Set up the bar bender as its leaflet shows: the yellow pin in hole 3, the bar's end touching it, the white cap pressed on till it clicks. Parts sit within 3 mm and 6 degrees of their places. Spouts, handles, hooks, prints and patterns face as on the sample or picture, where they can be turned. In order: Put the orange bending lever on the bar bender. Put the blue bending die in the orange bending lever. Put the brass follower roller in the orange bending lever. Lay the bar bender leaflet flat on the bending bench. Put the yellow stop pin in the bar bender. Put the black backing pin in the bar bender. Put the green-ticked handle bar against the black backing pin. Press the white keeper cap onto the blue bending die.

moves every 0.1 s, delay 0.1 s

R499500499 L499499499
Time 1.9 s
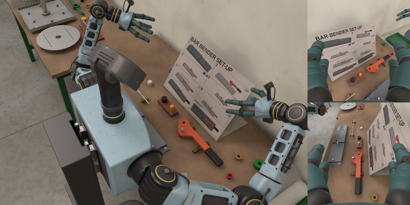C547 R577694433444543571581512557112t519434631i519566631m481566631r481434631e567711344 L492677519593536490495484401111t519566631i519434631m481434631r481566631e415725504

B497504500
B490513500
B481526500
R493497501 L493500501 B474536500
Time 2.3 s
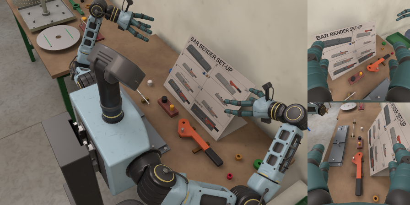C547 R573695435444542571581512557112t519434631i519566631m481566631r481434631e561711346 L488676521592537490495484401111t519566631i519434631m481434631r481566631e408725507

B469543501
B468544501
B470541500
B476533500
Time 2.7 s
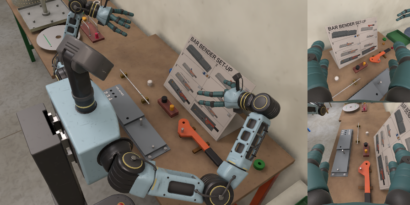C547 R548693446444544571581512557112t519434631i519566631m481566631r481434631e540711355 L463677532593536490495484401111t519566631i519434631m481434631r481566631e387725516

B484521500
B494508500
hold
L504499497
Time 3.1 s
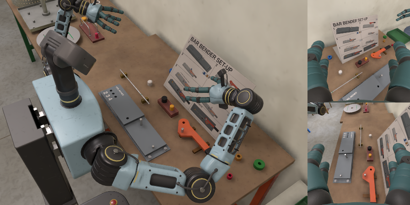C547 R543694448444543571581512557112t519434631i519566631m481566631r481434631e533711358 L458677533593536490495484401111t519566631i519434631m481434631r481566631e381725518

hold
hold
hold
hold
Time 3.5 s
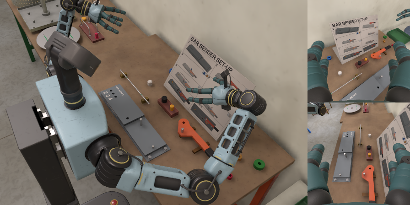C547 R543694448444543571581512557112t519434631i519566631m481566631r481434631e534711358 L458677534593536490495484401111t519566631i519434631m481434631r481566631e381725518

hold
hold
hold
hold
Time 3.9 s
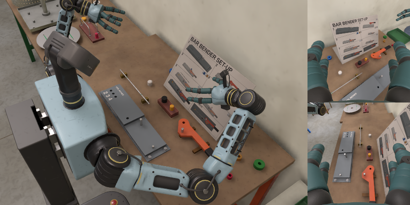C547 R544694448444543571581512557112t519434631i519566631m481566631r481434631e534711358 L459677534593536490495484401111t519566631i519434631m481434631r481566631e381725518

hold
R500508499497500497500t500512500i500488500m500488500r500512500
R502519499493500494500
R505536499488499490500t500511499i500489499m500489499r500511499
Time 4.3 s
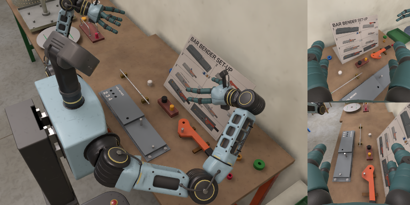C547 R544696448445546569581512557097t519444632i519557632m481557632r481443632e534711358 L458677534593536490495484401111t519566631i519434631m481434631r481566631e381725518

R507550499483499486500t500510499i500490499m500490499r500510499
R508561499479499482500t500512500i500489500m500489500r500511500
R508566499477499480500t500513500i500488500m500488500r500512500
R509569499475499479500t500513500i500488500m500488500r500512500
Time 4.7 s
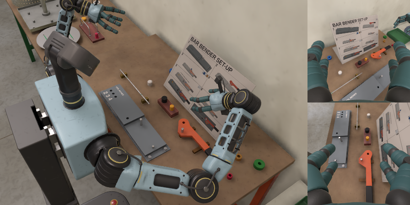C547 R546714448454568557582509556071t519457631i519545631m481545631r481455631e534711359 L458677534593536490495484401111t519566631i519434631m481434631r481566631e381725518

R509571499475499479500t500511500i500488500m500488500r500512500
R509571499475499479500t500505500i500495500m500495500r500505500
R508572500475499478500t500503500i500495500m500495500r500505500
R507572500475499478500t500503500i500496500m500496500r500504500e499502518
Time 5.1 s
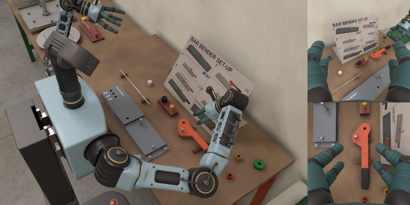C547 R550737448470589535583506555052t519467631i519536631m481536631r481464631e534712363 L458677534593536490495484401111t519566631i519434631m481434631r481566631e381725518

R506572500476499478500t500512498i500482497m500482497r500518497
R505569500477499479500t500505499i500492499m500492499r500508499
R503564500479499481500t500497500i500501500m500501500r500499500
R502552500484500485500i500507501m500507501r500493501
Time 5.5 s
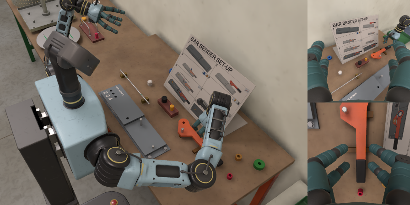C547 R552760447491599510584502555037t519473630i519526630m481526630r481474630e533714369 L458677534593536490495484401111t519566631i519434631m481434631r481566631e381725518

R500539500489500490500
R499523499
hold
hold
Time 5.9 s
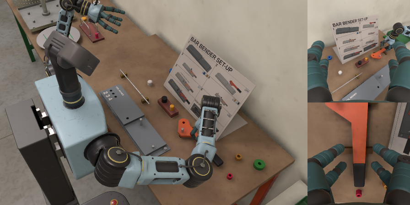C547 R552770448500600500584500555046t519469631i519531631m481531631r481469631e531716373 L458677534593536490495484401111t519566631i519434631m481434631r481566631e381725518

hold
R500500499
hold
R500501499
R500508499
R501517499
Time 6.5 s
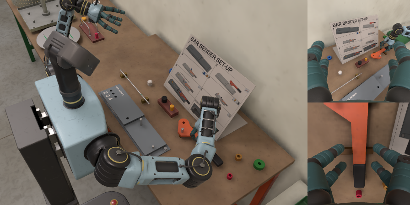C547 R552771448500600500584500555047t519469631i519532631m481532631r481469631e531716374 L458677534593536490495484401111t519566631i519434631m481434631r481566631e381725518

R501522499
R501521499
R500515499
hold
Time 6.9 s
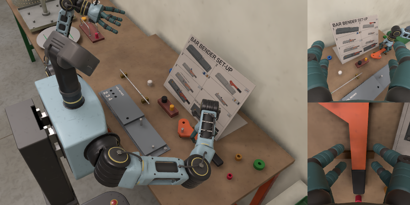C547 R553777448500600500584500555047t519468631i519532631m481532631r481469631e530719374 L458677534593536490495484401111t519566631i519434631m481434631r481566631e381725518

hold
hold
hold
hold
hold
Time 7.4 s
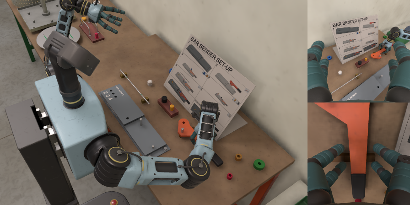C547 R553778448500600500584500555047t519468631i519532631m481532631r481469631e530719374 L458677534593536490495484401111t519566631i519434631m481434631r481566631e381725518

hold
R499499497
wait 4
Rt500504500i500495500m500495500r500505500
hold
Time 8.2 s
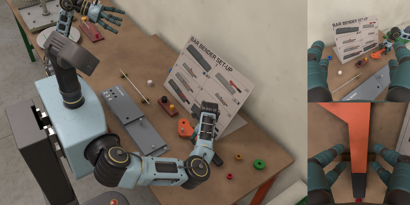C547 R553778447500600500584500555046t519469631i519531631m481531631r481469631e530719374 L458677534593536490495484401111t519566631i519434631m481434631r481566631e381725518

Rt500504500i500495500m500495500r500505500
Rt500504500i500495500m500495500r500505500
Rt500504500i500495500m500495500r500505500
Rt500504500i500495500m500495500r500505500
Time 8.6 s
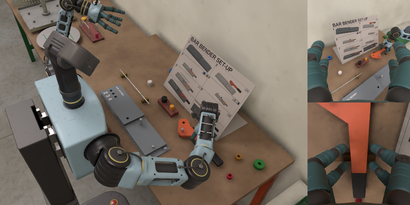C547 R553778447500600500584500555035t519474631i519525631m481525631r481475631e530719374 L458677534593536490495484401111t519566631i519434631m481434631r481566631e381725518

Rt500504500i500495500m500495500r500505500
Rt500504500i500495500m500495500r500505500
Rt500504500i500501500m500499500r500502500
Rt500499500i500499499m500499499
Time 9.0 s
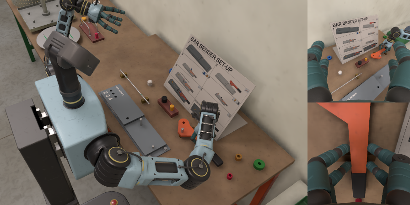C547 R553778447500600500584500555027t519479631i519522631m481522631r481479631e530719374 L458677534593536490495484401111t519566631i519434631m481434631r481566631e381725518

Rt500512496i500479492m500479492r500521492
Rt500524489i500461479m500461479r500538479
Rt500532482i500453467m500453467r500547466
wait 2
Rt500530484
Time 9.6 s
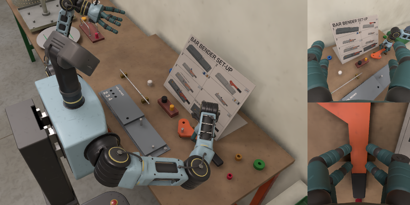C547 R553778447500600500584500555022t519481629i519520631m481519631r481481631e530719374 L458677534593536490495484401111t519566631i519434631m481434631r481566631e381725518

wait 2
R499490498
R497479498
R489463498
R477451497t500524487m500455466r500547464
R459452496t500508496i500467474m500466473r500545465e506488490
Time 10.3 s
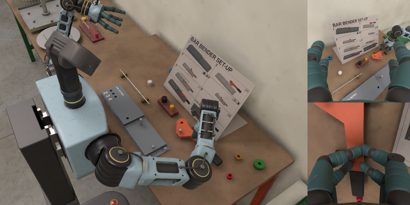C547 R550771447500600500584500555000t519499621i519507627m481510628r481482631e531717372 L459677534593536490495484401111t519566631i519434631m481434631r481566631e381725518

R443461494m500465472
R443475494r500544466
R459487495500500501500t500515493i500465471m500469475r500535472
hold
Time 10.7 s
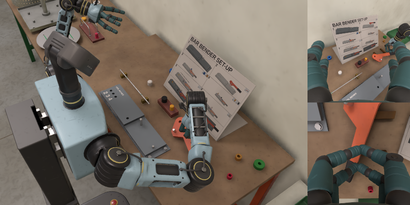C547 R534761446501600501584499555000t519498623i519506627m481503625r481494627e532716369 L458677534593536490495484401111t519566631i519434631m481434631r481566631e381725518

Rt500490509i500503504m500507507r500496505
Rt500489508m500507506r500496504
Rt500492506i500501502r500498503
Rt500500502i500498501m500500502r500502501
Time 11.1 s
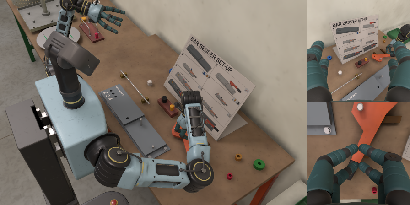C547 R533761446499600501584500554003t519490630i519509631m481509630r481491631e532716369 L458677534593536490495484401111t519566631i519434631m481434631r481566631e381725518

Rt500498501i500502501m500503501r500498501
R501503497501503499500t500484500i500518500m500517500r500483500
R503507495501507498500t500478500i500524500m500523500r500476500
R504512493502511498500
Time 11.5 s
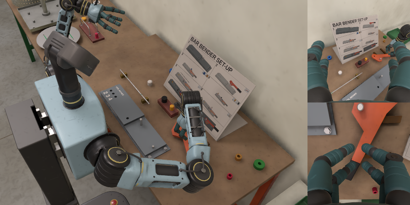C547 R533761446500600501585499552028t519477631i519521632m481521631r481479632e532717369 L458677534593536490495484401111t519566631i519434631m481434631r481566631e381725518

R505514492502514497500
R504514492503515497500
R505515493503515497500
R505515492503515497500
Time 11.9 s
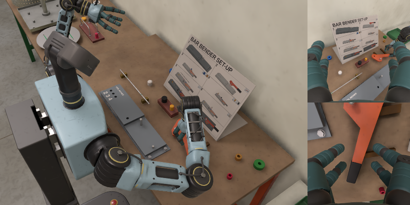C547 R535766444504600504592495538047t519468631i519532631m481532631r481468631e531719365 L458677534593536490495484401111t519566631i519434631m481434631r481566631e381725518

R505515492502515497500
R504515492502514497500
R504514492502514497500
R503511494502511497500
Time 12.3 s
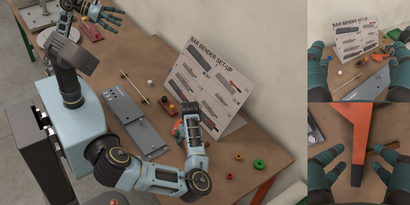C547 R536771441507600505597492523047t519468631i519532631m481532631r481468631e530721362 L458677534593536490495484401111t519566631i519434631m481434631r481566631e381725518

R502506496
hold
hold
hold
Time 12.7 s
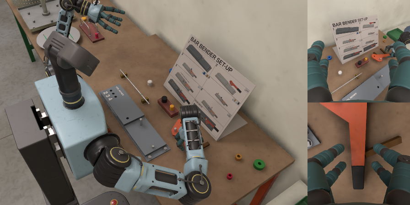C547 R537772441510599506598490517047t519468631i519532631m481532631r481468631e530722361 L458677534593536490495484401111t519566631i519434631m481434631r481566631e381725518

R500507499
R500514499
R501519499
R501518499
hold
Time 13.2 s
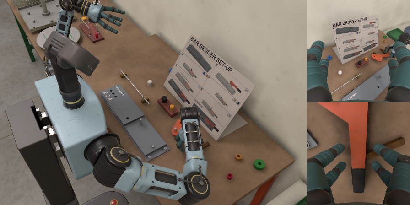C547 R537777441509599505598490517047t519468631i519532631m481532631r481468631e529724361 L458677534593536490495484401111t519566631i519434631m481434631r481566631e381725518

R500506499
R499502499
hold
hold
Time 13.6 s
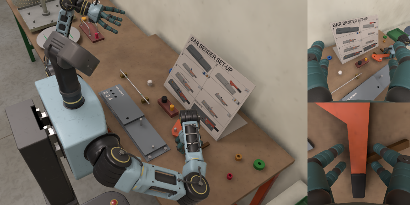C547 R537779441510599506598490517047t519468631i519532631m481532631r481468631e528724361 L458677534593536490495484401111t519566631i519434631m481434631r481566631e381725518

hold
Rt500505500i500495500m500495500r500505500
hold
Rt500505500i500495500m500495500r500505500
Rt500505500i500495500m500495500r500505500
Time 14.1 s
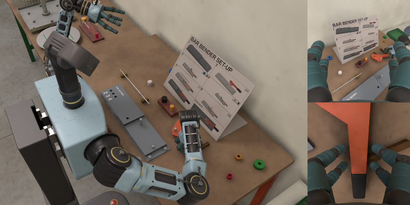C547 R537779441510599506598490517038t519473631i519528631m481528631r481472631e528724361 L458677534593536490495484401111t519566631i519434631m481434631r481566631e381725518

Rt500505500i500494500m500495500r500506500
Rt500505500i500494500m500495500r500506500
Rt500505500i500494500m500495500r500506500
Rt500505500i500494500m500495500r500506500
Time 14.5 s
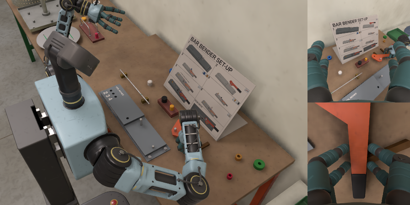C547 R537779441510599506598490517026t519479631i519522632m481522631r481478632e528724361 L458677534593536490495484401111t519566631i519434631m481434631r481566631e381725518

Rt500500499i500499500m500498500r500501500
Rt500513495i500480492m500480492r500520492
Rt500526488i500462479m500463480r500537479
Rt500534481i500453465m500453466r500547465
hold
Rr500546466
Ri500454466m500455467
hold
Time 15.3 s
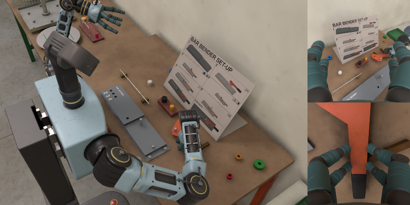C547 R537779441510599506598490517022t519481630i519519631m481519631r481481631e528724361 L458677534593536490495484401111t519566631i519434631m481434631r481566631e381725518

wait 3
R500498499
hold
hold
R500489499500499501500
R499479499500498501500
R492462500500494502500
R482450500499489502500e509482505
R465446501499484503500e508483509
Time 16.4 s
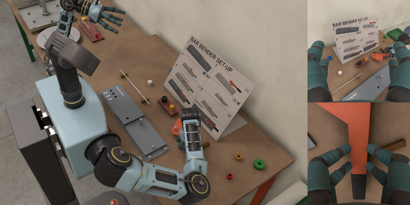C547 R536773441508600505597491521022t519481630i519519631m481519631r481481631e530722362 L459677534593536490495484401111t519566631i519434631m481434631r481566631e381725518

R449453503498481504500e505488514
R437468505498480505500e500498519
R432482505497480505500e497503523
R434494504498482505500e495507523
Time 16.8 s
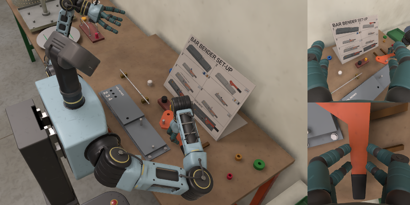C547 R521761443504600504592495540022t519481630i519519631m481519631r481481631e530720367 L458677534593536490495484401111t519566631i519434631m481434631r481566631e381725518

R441501503498484504500e496504521
R456507502499489503500e498500515
R472510500e500497509
R485508499e501497504
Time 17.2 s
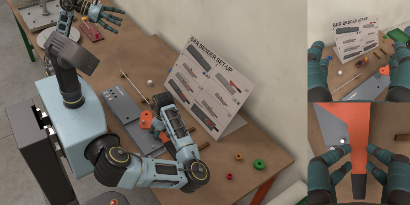C547 R504762444500600501584499554022t519481630i519519631m481519631r481481631e529721373 L458677534593536490495484401111t519566631i519434631m481434631r481566631e381725518

Re501498501
hold
hold
hold
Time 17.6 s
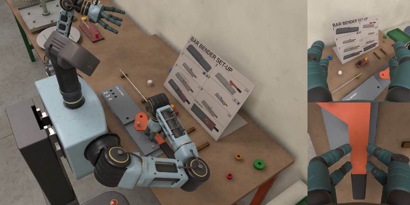C547 R502765444500600501584500555022t519481630i519519631m481519631r481481631e530720373 L458677534593536490495484401111t519566631i519434631m481434631r481566631e381725518

hold
R499496499
R499497499
R499500499501499501500
R499502499
R499503498
R499503498
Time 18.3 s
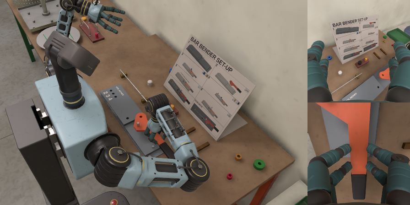C547 R501766444499600501583500555022t519481630i519519631m481519631r481481631e529721373 L458677534593536490495484401111t519566631i519434631m481434631r481566631e381725518

R499503498
R499503498
R499504499
R499504499
